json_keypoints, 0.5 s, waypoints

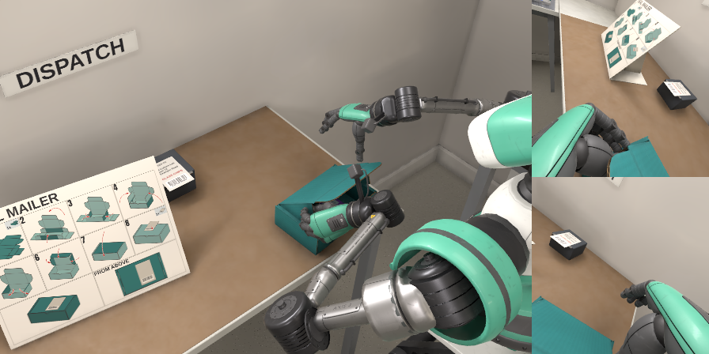R 502 -66 227, 16 9 -98, 98 7 17, 96, tips 15 -12 123, 21 106 124, 4 107 126, -12 107 122, -28 104 102. L 452 83 126, 78 -27 -56, -16 -96 24, 1, tips 14 -37 125, 21 -52 125, 4 -53 125, -12 -54 122, -27 -50 110. Base. Camera -189 781 1137, 54 -48 -69, -65 -76 1
{"right": {"points": [482.2, -77.1, 344.6, 444.7, -70.1, 216.9, 558.7, -62.3, 236.5], "thumb": [15.0, -12.3, 123.0], "index": [21.3, 106.1, 124.0], "middle": [4.2, 106.7, 125.6], "ring": [-12.3, 106.6, 121.6], "little": [-28.3, 104.2, 101.9]}, "left": {"points": [357.5, 115.4, 192.6, 450.0, 73.3, 128.0, 453.3, 93.0, 123.2], "thumb": [14.2, -37.0, 124.5], "index": [20.5, -52.1, 124.7], "middle": [3.7, -53.0, 125.4], "ring": [-12.1, -54.0, 121.6], "little": [-27.3, -49.7, 109.6]}, "base": [0.0, 0.0, 0.000]}

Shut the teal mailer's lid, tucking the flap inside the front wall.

{"right": {"points": [466.9, -56.0, 338.6, 429.3, -49.6, 210.9, 543.3, -41.1, 230.4], "thumb": [15.1, -12.4, 123.1], "index": [21.2, 106.3, 124.3], "middle": [4.2, 106.8, 125.6], "ring": [-12.2, 106.2, 121.7]}, "left": {"points": [357.7, 115.0, 192.1, 450.2, 73.0, 127.4, 453.5, 92.2, 122.7], "thumb": [13.9, -45.7, 122.0], "index": [20.3, -50.3, 123.6], "middle": [4.2, -48.3, 123.3], "ring": [-11.9, -53.2, 120.9], "little": [-27.2, -50.9, 109.7]}, "base": [0.3, 0.1, 0.000]}
